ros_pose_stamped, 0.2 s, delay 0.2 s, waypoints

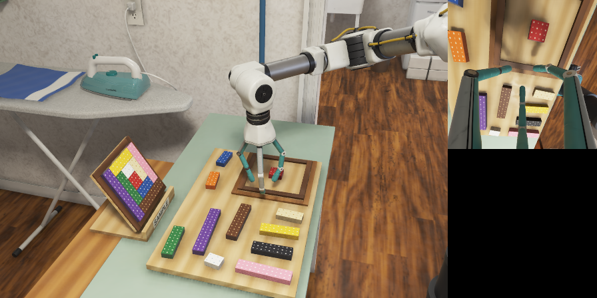R 456 -295 76, -7 -3 -100, -88 48 4, 56, tips 0 -34 200, 30 17 200, -30 17 199. Base. Camera 421 666 801, 12 -83 -54, -99 -12 -4
pose: {position: {x: 0.4557, y: -0.2946, z: 0.0759}, orientation: {x: 0.510, y: -0.860, z: -0.003, w: 0.037}}
gripper: {position: 0.0560}
thumb: {thumb_x: 0.0000, thumb_y: -0.0344, thumb_z: 0.1996}
index: {index_x: 0.0297, index_y: 0.0174, index_z: 0.1999}
middle: {middle_x: -0.0298, middle_y: 0.0173, middle_z: 0.1994}
base: {forward: 0.0000, left: 0.0000, turn_left: 0.000}

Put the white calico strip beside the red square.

pose: {position: {x: 0.4935, y: -0.1977, z: 0.0734}, orientation: {x: 0.620, y: -0.781, z: 0.009, w: 0.075}}
gripper: {position: 0.0561}
thumb: {thumb_x: 0.0000, thumb_y: -0.0336, thumb_z: 0.1995}
index: {index_x: 0.0297, index_y: 0.0178, index_z: 0.1998}
middle: {middle_x: -0.0287, middle_y: 0.0169, middle_z: 0.1995}
base: {forward: 0.0001, left: 0.0007, turn_left: 0.000}
